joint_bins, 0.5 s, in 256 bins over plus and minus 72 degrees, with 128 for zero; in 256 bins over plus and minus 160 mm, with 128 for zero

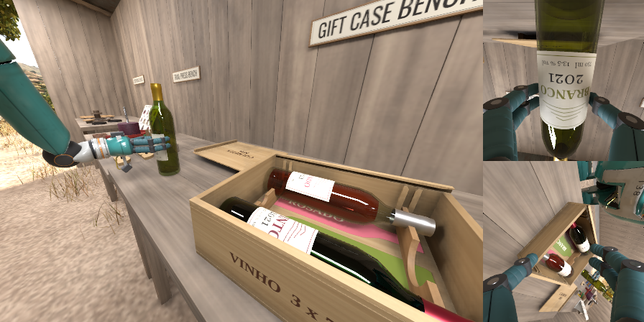R joints 91 37 -57 42 -61 110 58, 525 -115 219, -46 48 -75, -73 27 63, 79, tips 0 -48 145, 12 48 146, -12 47 147. L joints 46 101 -114 86 91 78 -74, 372 643 124, 100 -9 0, 9 100 0, 67, tips 0 43 145, 12 -41 146, -12 -41 146. Torso joints 478. Base. Head 44 21. Camera 175 66 252, 67 66 -35, 70 -71 0

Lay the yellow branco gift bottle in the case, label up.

128 128 128 128 128 128 128 159 128 128 128 128 128 128 128 128 128 131 137 131 135 124 122 129 107 128 128 128 128 128 128 128 128 128 128 128 128 128 128 128
